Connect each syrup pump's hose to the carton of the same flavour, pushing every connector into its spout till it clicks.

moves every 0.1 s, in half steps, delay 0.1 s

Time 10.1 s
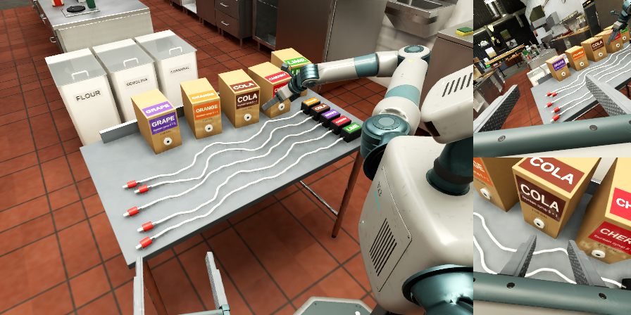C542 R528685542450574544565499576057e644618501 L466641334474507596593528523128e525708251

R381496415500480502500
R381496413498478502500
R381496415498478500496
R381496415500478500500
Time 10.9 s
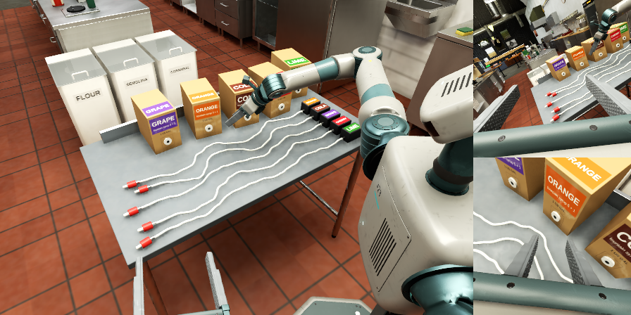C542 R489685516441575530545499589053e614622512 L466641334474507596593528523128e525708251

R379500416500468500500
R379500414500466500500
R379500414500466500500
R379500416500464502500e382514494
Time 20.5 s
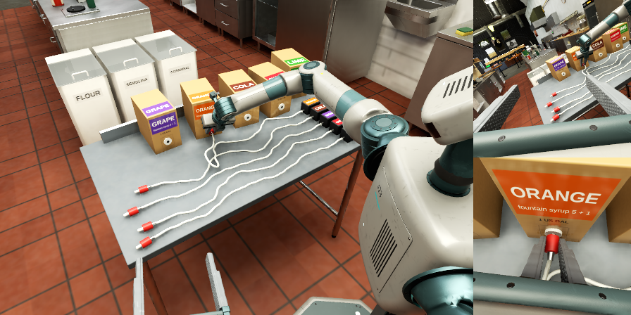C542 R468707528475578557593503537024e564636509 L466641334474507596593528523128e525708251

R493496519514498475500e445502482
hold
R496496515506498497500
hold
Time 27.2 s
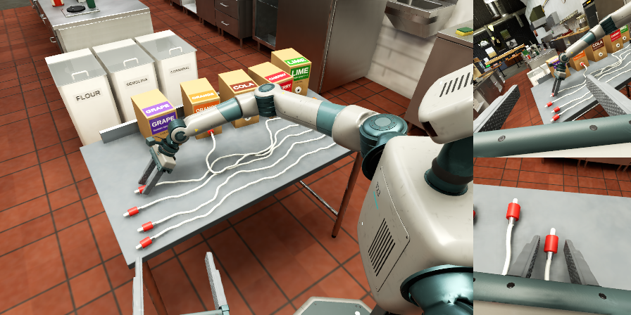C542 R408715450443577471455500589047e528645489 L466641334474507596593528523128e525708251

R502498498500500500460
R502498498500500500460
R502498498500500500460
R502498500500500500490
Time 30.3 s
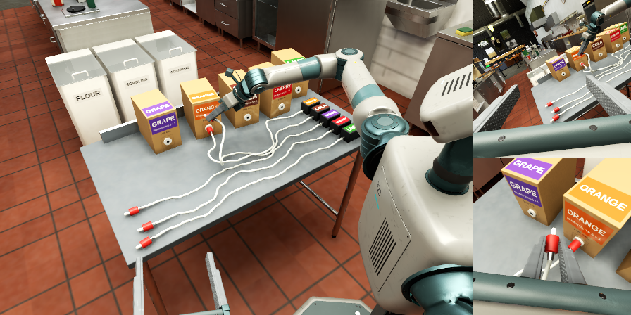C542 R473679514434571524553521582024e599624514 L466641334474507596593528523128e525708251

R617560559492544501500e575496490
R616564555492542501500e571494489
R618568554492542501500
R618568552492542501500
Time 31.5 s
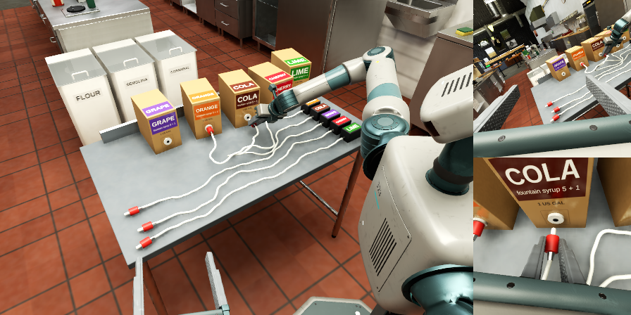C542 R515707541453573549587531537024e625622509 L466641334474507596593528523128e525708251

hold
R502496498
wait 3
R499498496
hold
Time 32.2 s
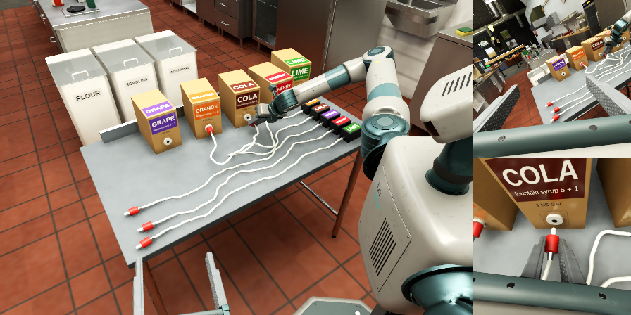C542 R515707542453573549587532537024e625622509 L466641334474507596593528523128e525708251

hold
hold
hold
hold
R497494517
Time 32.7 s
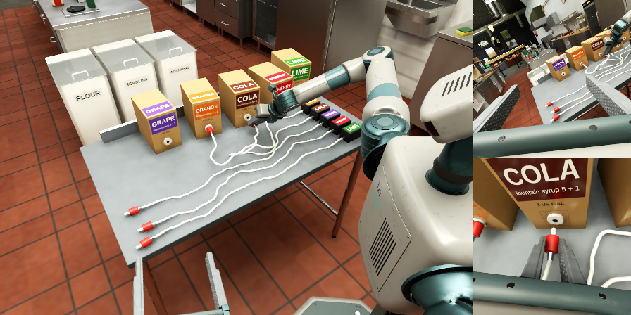C542 R515707541453573549587532537024e624622509 L466641334474507596593528523128e525708251

R489494534
R484494543500500498500
R484496541
R489496530506500485500
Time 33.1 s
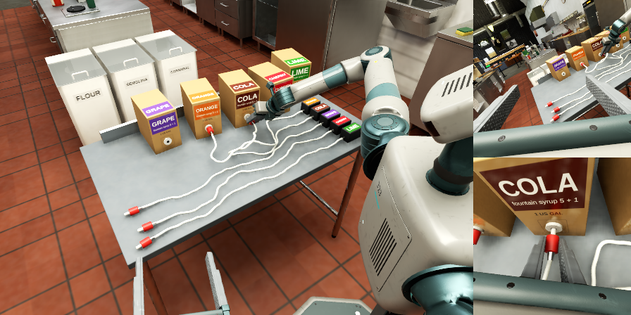C542 R513707547453574548587531537024e623622510 L466641334474507596593528523128e525708251

R492496526514500472500
R495496517520500460500
R495494519522500458500
R495494519522498458500
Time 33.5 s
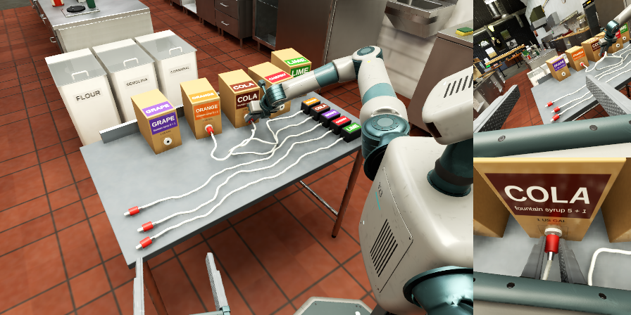C542 R512707549467578553591513538024e615623511 L466641334474507596593528523128e525708251

R495494519524498458500
R495494521524498460500
R493494521523498464500
R493494521517498477500
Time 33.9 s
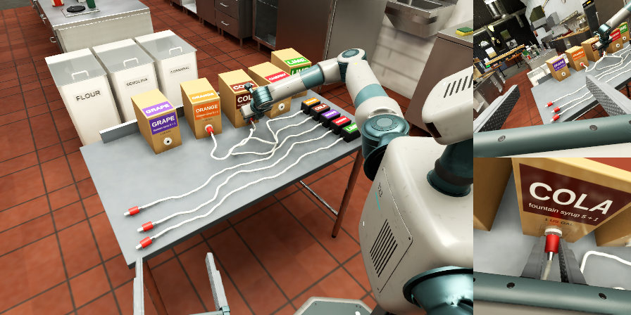C542 R512707549487578561591486539024e603625513 L466641334474507596593528523128e525708251

hold
hold
hold
hold
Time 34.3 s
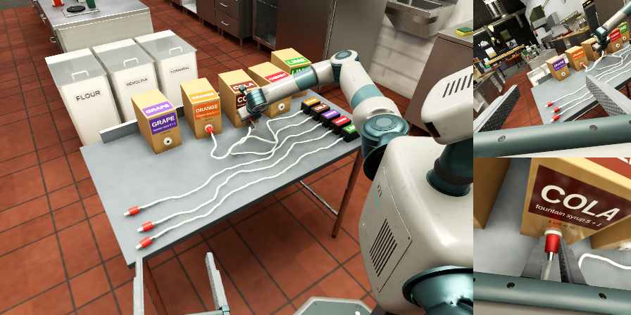C542 R512707550493577564589477538024e597627514 L466641334474507596593528523128e525708252

R496494515504500501500
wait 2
R499494506
R502494498
R503494495
hold
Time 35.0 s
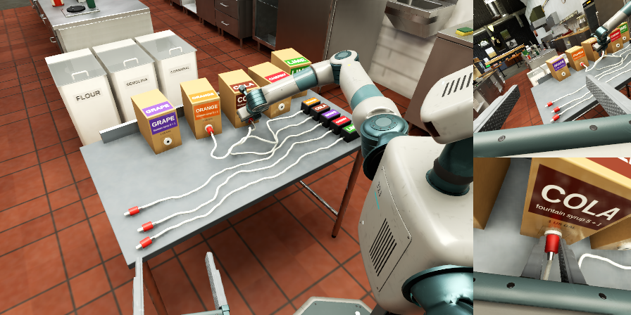C542 R512707550492576564590477538024e597627514 L466641334474507596593528523128e525708252

hold
hold
R504494497502500500513
hold
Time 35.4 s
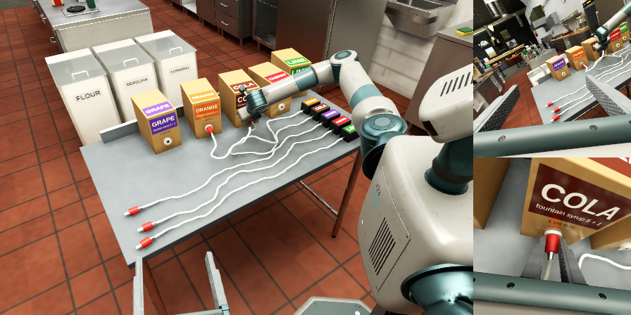C542 R512707550492576565590477538024e597627514 L466641334474507596593528523128e525708251

hold
hold
R500484490500500500504
R500460476
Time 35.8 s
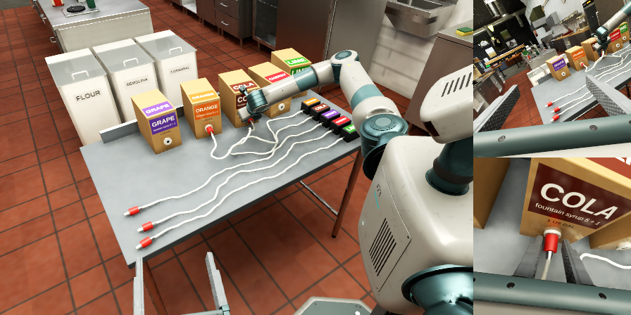C542 R512706549492576565590476538041e597627514 L466641334474507596593528523128e525708251

R491442455500494502500
R472440436498484502500
R447448421496474503500
R425458411496466503500
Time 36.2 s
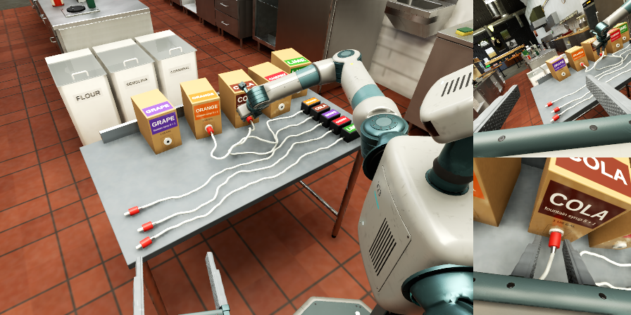C542 R510698542488576564588477543041e599626514 L466641334474507596593528523128e525708251

R412464403494462503503
R405466398494458503500
R405466398494458503500
R407466395495456505500
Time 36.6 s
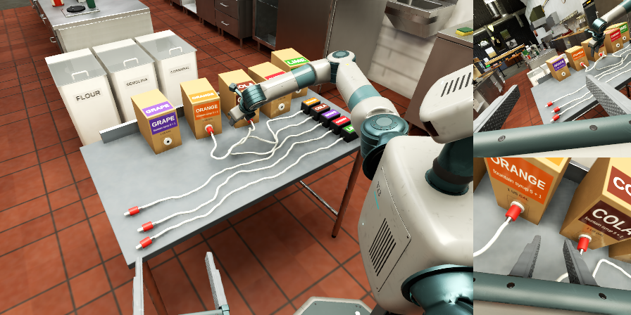C542 R495692526473577557576480562044e593627514 L466641334474507596593528523128e525708251

R407468395495456505500e443502499
R406470393493456505500e441500497
R404476392493456505503e434498494
R404482392493456505500
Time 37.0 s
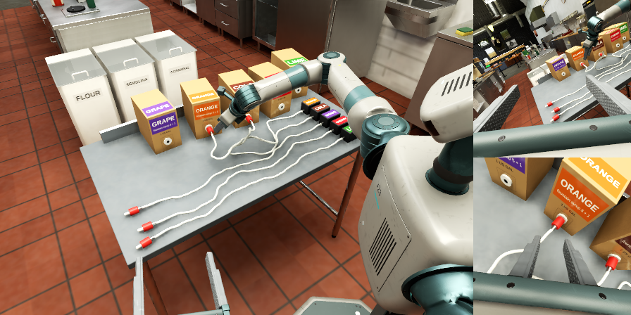C542 R478687508458578546558484580044e584627513 L466641334474507596593528523128e525708251

R406488391495456505500
R406492391495456505500
R406498391495456505500
R408504389493456505500
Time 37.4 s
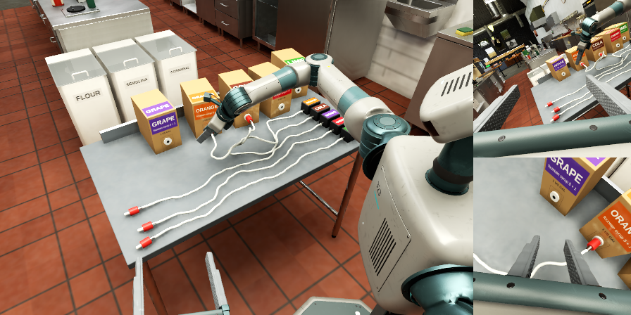C542 R462686490447579531536488592047e573628512 L466641334474507596593528523128e525708251

R408510389493456505500e424508480
R410514391493456505500
R410520391493456505500
R412526392493458505500
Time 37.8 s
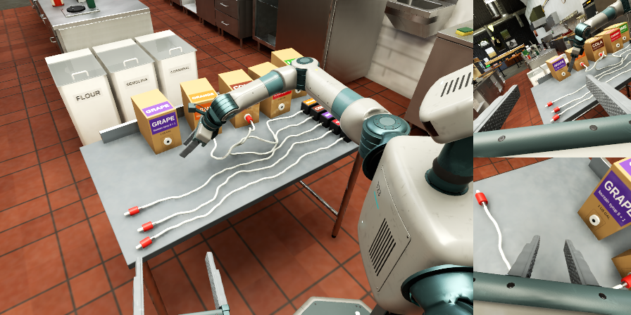C542 R446688471439578513512492599047e560630508 L466641334474507596593528523128e525708251

R414532392493458505500
R414536394495458505500
R414538394495458505500e416522457
R416540394495458505500e413522451
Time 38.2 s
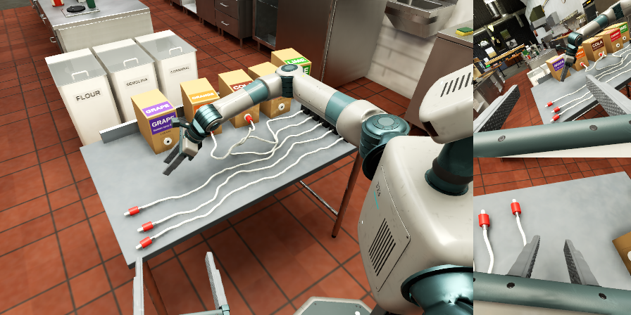C542 R431694453437577495487496599047e547633503 L466641334474507596593528523128e525708251

R417538396495458505500e415522447
R419538397493460505500e414526441
R427532406493464505500
R439528423495470505500
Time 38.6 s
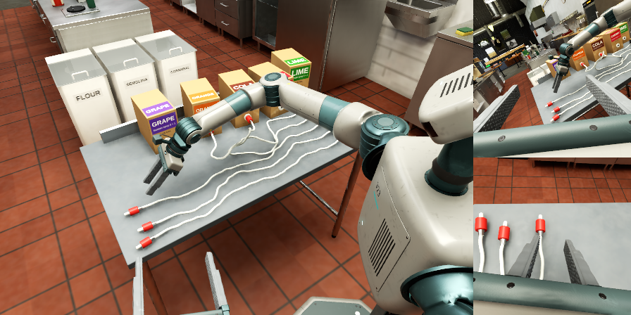C542 R416701435439575477463499593047e533637494 L466641334474507596593528523128e525708251

R459520446497478505500
R479510471
hold
R499496496
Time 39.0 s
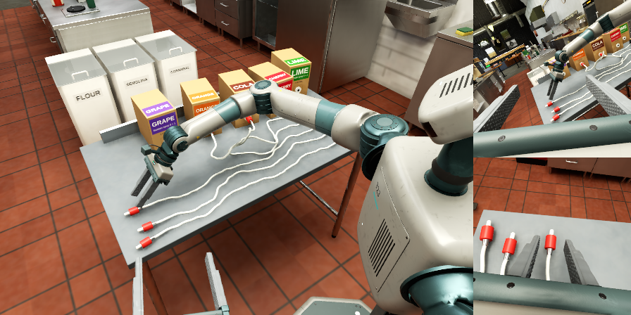C542 R409705427441574468452500588047e524640487 L466641334474507596593528523128e525708251

hold
hold
R493522493
R484546490500498500500
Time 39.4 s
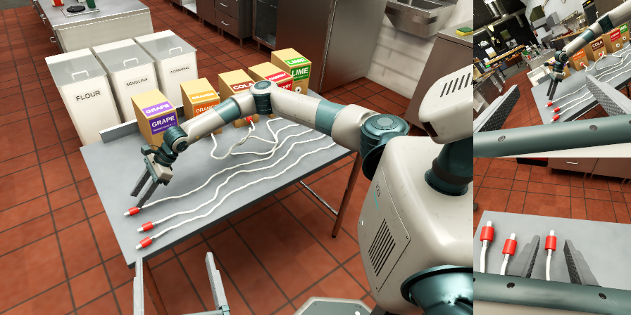C542 R409704426441574468452500588047e524640487 L466641334474507596593528523128e525708251

R479562485
R480562487
R486540490
R495520495
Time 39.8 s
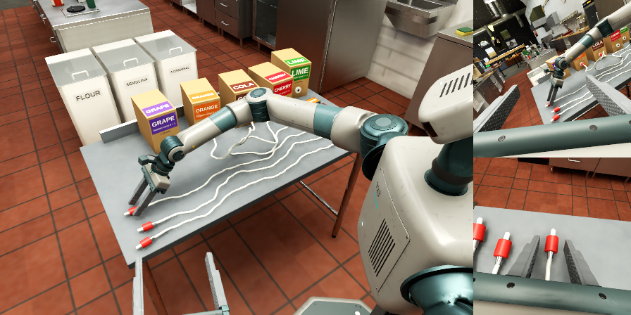C542 R405715424441574467451500587047e521645483 L466641334474507596593528523128e525708251

hold
R502498500500500502460
R502498500500500500460
R502498500500500500461
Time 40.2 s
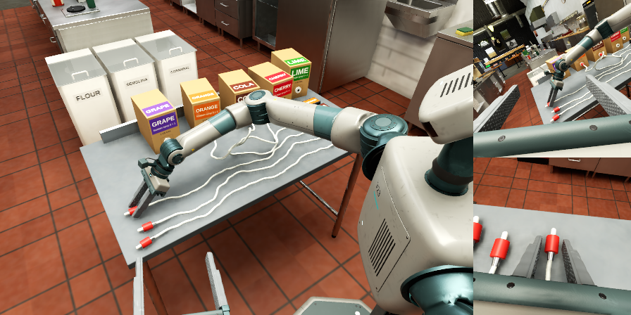C542 R405716424441573467451500587026e520647482 L466641334474507596593528523128e525708251

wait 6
R504498499
hold
hold
R505468505
R506440515500502500500e502466512
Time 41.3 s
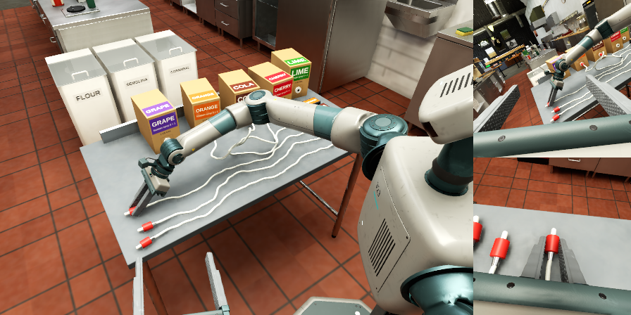C542 R405716424441574467451500587024e520647482 L466641334474507596593528523128e525708251

R509424531496514503500
R513430546492528501500
R518436566488538502500
R521438580486544502500
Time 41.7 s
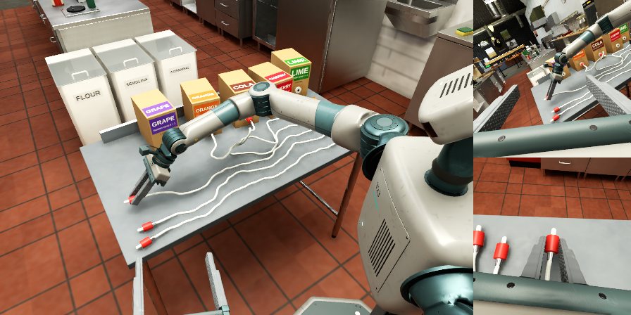C542 R406705430437572471460502592024e523641486 L466641334474507596593528523128e525708251

R522436588485546504500
R522436590485546504500
R525440591485546504500
R524444589486546504500
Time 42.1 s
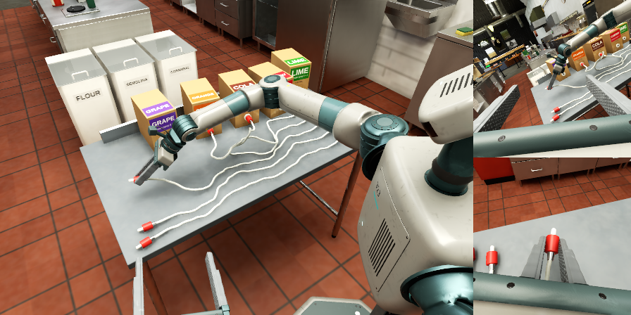C542 R410695445429569483486510598024e532639494 L466641334474507596593528523128e525708251

R526454587486548504500e541490526
R528464585486548502500
R529478580486548502500
R533490578484546502500
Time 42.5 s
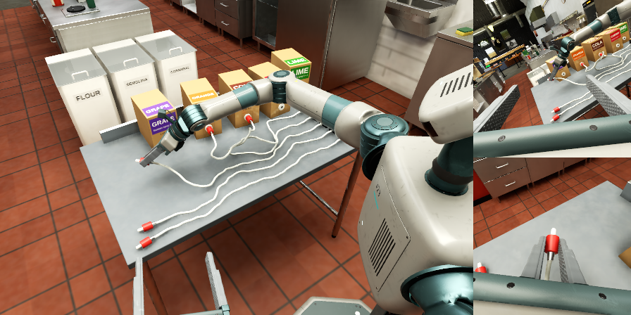C542 R414687460425566497513519597024e540637499 L466641334474507596593528523128e525708251

R536504573485546504500
R538512573486546504500
R539524569486548504500
R539532567486548504500e517516505
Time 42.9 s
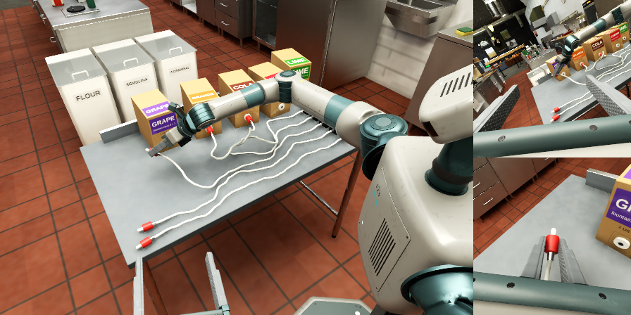C542 R419688473425565512538528588024e546639502 L466641334474507596593528523128e525708251

R541544564486548502500
R542548562486546502500
R544550562486546502500
R544548560486546504500
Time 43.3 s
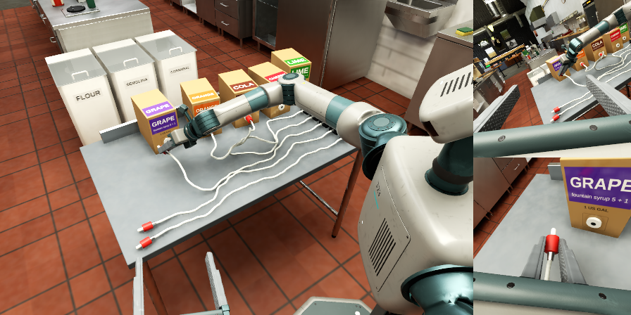C542 R427697486430566528562537569024e550643503 L466641334474507596593528523128e525708251

R537542555486544504500
R528536548488538504500
R509530547492526501500
R498524549
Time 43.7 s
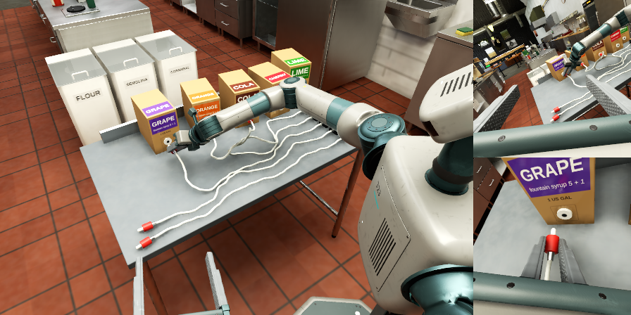C542 R431704494436567538575542551024e552646503 L466641334474507596593528523128e525708251

R493516535
R497506519
hold
hold
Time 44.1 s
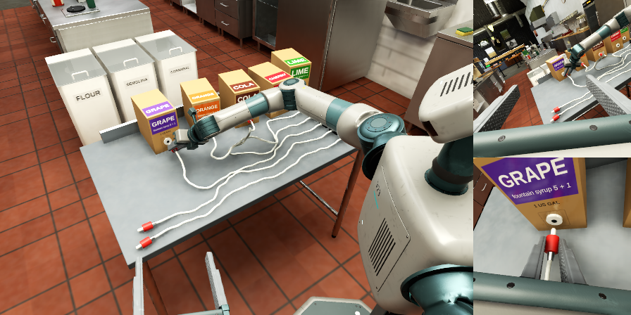C542 R430707500438567539576543548024e551647503 L466641334474507596593528523128e525708251

hold
hold
R490496514
R480496529500498500500e487494496
R476496538e483492495
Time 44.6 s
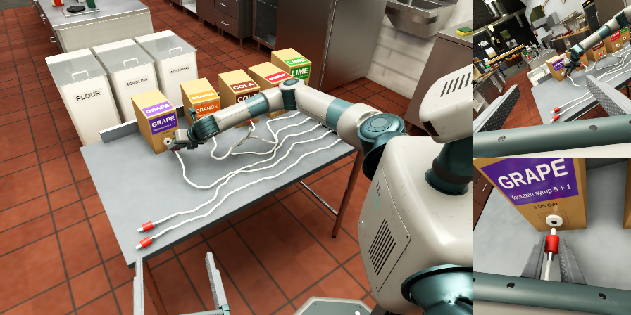C542 R429707501437567539576543548024e551647503 L466641334474507596593528523128e525708251

R477496536502498498500
R484496527508500487500
R486498525516500475500
R490496516523500466500
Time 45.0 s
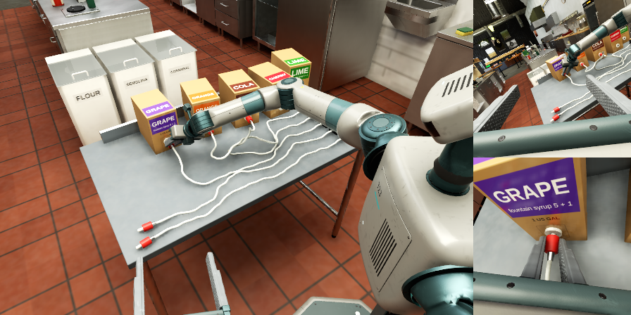C542 R426707506440570540578538550024e548646502 L466641334474507596593528523128e525708251

R490496516526500461500
R490496516528498461500
R490496516528498461500
R494496513529498463500
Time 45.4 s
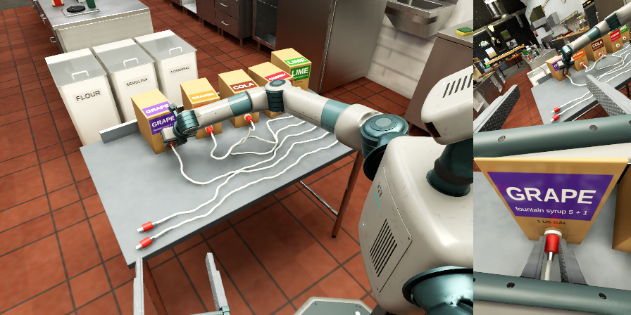C542 R425707507458575551584511553024e537644496 L466641334474507596593528523128e525708251

R494496513525498468500
R494496513517498477500
R492496513511498490500
hold
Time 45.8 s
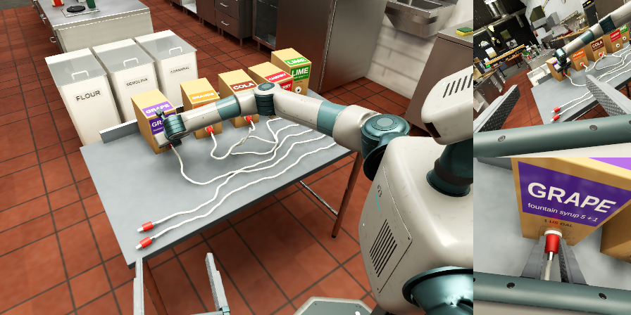C542 R426707507472575560584489553024e526643489 L466641334474507596593528523128e525708251

hold
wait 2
R499496504
R502496498
R503496495
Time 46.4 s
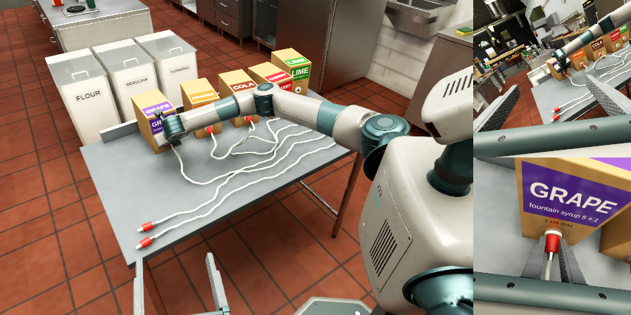C542 R426707507473575560584488553024e526643488 L466641334474507596593528523128e525708251

hold
R503496495
hold
hold
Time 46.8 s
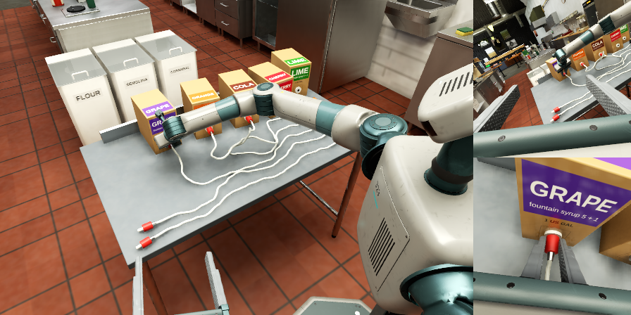C542 R426707508472574561584488553024e526643489 L466641334474507596593528523128e525708251

hold
R503496495500500500513
hold
hold
hold
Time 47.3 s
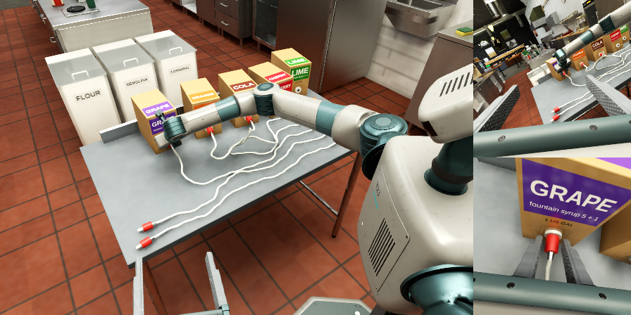C542 R426707507471574561584488553037e526643489 L466641334474507596593528523128e525708251

R505484491500500500504
R510458476
R513442453500492500500
R510440436498482500500
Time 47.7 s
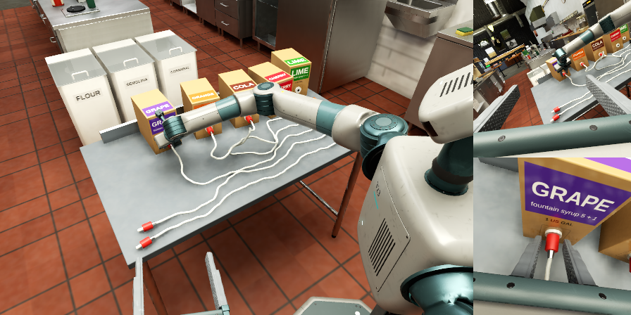C542 R426705506471574561584488553041e527642489 L466641334474507596593528523128e525708251

R503452418498470500503e517476516
R498462407496460499500
R494470400496454499500
R494472396496452499500
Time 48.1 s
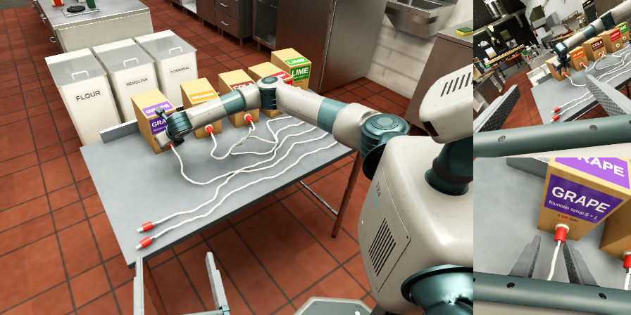C542 R427696493462574555575489565044e530638492 L466641334474507596593528523128e525708251

R493474394496450501500
R493476394494450501500
R495482393494450501503
R495486393494450499500e503490504
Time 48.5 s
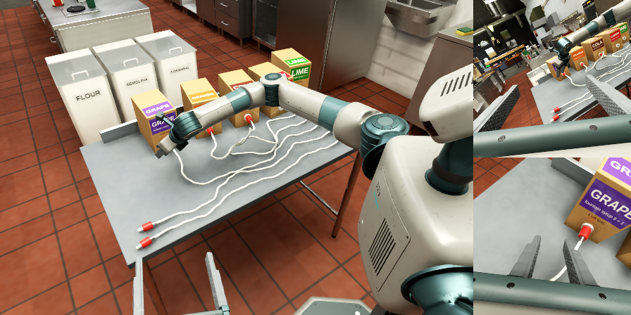C542 R426692476449576541553491584044e532637494 L466641334474507596593528523128e525708251

R497494393496450499500
R497500391496450501500
R497506391494450501500
R499512391494450501500
